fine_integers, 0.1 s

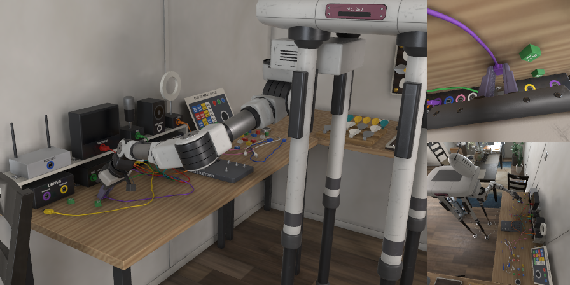R 780 249 16, 57 4 -82, -7 100 -1, 16. Base. Camera -345 1243 665, 53 -79 -30, -83 -56 1
78015,24905,1564,-909,25285,204,1593,0,0,0

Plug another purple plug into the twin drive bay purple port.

78037,24715,1372,-908,25317,130,0,17,-13,-5
